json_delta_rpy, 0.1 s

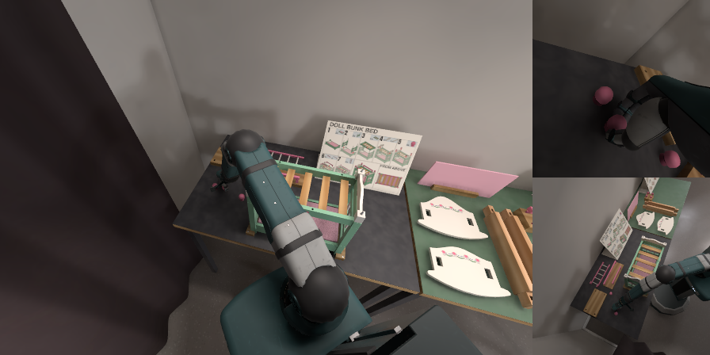R 700 27 25, 0 0 -100, 100 2 0, 20, tips 15 28 124, 21 63 125, 4 62 125. Base. Camera 9 139 895, 57 -29 -77, -45 -89 0

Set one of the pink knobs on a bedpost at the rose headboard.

{"arm": {"grip": 0.06}}
